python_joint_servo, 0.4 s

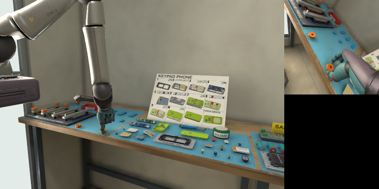R joints 55 58 11 116 -89 -27 10, 390 -165 816, 0 0 -100, 86 51 0, 11, tips 15 28 124, 16 65 125, 6 43 67, -10 41 59, -21 40 54. Torso joints 765. Base. Camera -267 -685 1130, 89 43 -17, 44 -90 2
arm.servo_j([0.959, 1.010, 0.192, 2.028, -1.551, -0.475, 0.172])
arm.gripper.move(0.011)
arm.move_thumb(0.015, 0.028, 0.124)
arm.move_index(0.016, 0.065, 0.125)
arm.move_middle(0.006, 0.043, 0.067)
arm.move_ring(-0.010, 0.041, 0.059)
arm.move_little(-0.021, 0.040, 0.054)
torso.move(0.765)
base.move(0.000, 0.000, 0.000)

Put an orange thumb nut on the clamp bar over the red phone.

arm.servo_j([0.955, 0.979, 0.191, 2.043, -1.571, -0.478, 0.204])
arm.gripper.move(0.000)
arm.move_thumb(0.016, 0.045, 0.119)
arm.move_index(0.017, 0.050, 0.120)
arm.move_middle(0.006, 0.044, 0.063)
arm.move_ring(-0.010, 0.041, 0.057)
arm.move_little(-0.021, 0.042, 0.051)
base.move(0.000, 0.000, 0.001)
